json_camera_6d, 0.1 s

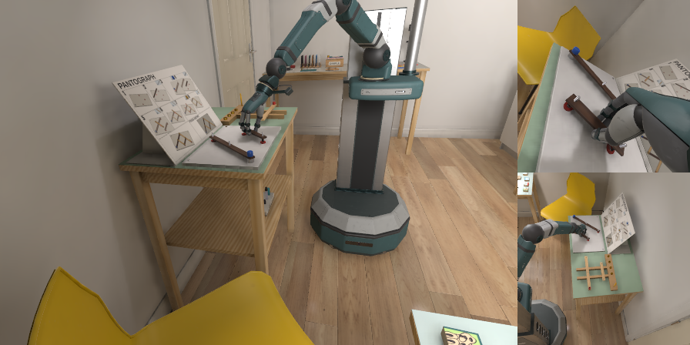R -23 -158 1038, -3 88 48, -79 27 -54, 15, tips 15 34 125, 21 65 127, 4 64 127. Base. Camera 1174, -7 -89 -46
{"arm": {"position": [-0.023, -0.158, 1.038], "rotation": [0.608, 0.397, -0.688, -0.793, 0.274, -0.544], "gripper": 0.015, "thumb": [0.015, 0.034, 0.125], "index": [0.021, 0.065, 0.127], "middle": [0.004, 0.064, 0.127]}, "base": [0.000, 0.000, 0.000]}

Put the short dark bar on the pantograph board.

{"arm": {"position": [-0.023, -0.156, 1.039], "rotation": [0.609, 0.396, -0.687, -0.793, 0.274, -0.544], "gripper": 0.000, "thumb": [0.014, 0.045, 0.122], "index": [0.021, 0.060, 0.126], "middle": [0.004, 0.057, 0.124]}, "base": [0.000, 0.000, 0.000]}
